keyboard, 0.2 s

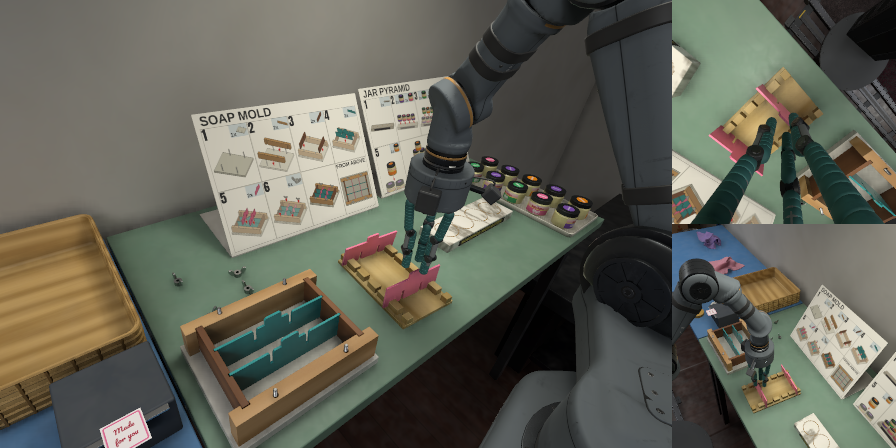R 188 445 541, 0 100 0, 56 0 -83, 24. Base. Camera 539, 5 57 82, 100 -8 0

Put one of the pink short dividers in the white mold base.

> f13
